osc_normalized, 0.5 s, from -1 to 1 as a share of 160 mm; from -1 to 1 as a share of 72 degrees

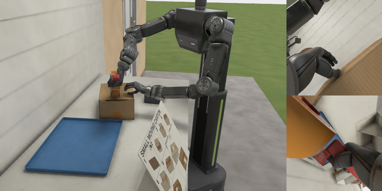R 650 52 275, 93 -15 -34, -21 53 -82, 0, tips 30 49 89, 16 27 65, 4 25 64, -7 22 63, -18 26 64. L 468 -92 157, 66 -53 -52, -41 32 -85, 18, tips 13 -25 104, 17 -55 105, 3 -55 105, -11 -56 102, -23 -58 92. Base. Camera 1053 1220 746, -43 -81 -40, -89 46 1

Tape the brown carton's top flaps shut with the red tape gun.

[0.011, 0.031, -0.016, -0.005, 0.007, 0.000, 1.00, 0.000, 0.000, 0.000, 0.000, 0.000, 0.000, 0.000, 0.000, 0.000, 0.000, 0.000, 0.000, 0.006, -0.002, -0.003, 0.000, 0.000, 0.000, 0.000, 0.000, 0.000, -0.13, 0.000, 0.000, 0.000, 0.000, 0.000, 0.000, 0.000, 0.000, 0.000, 0.000, 0.000, 0.000, 0.000, 0.000, 0.000, 0.000, 0.000, 0.000]
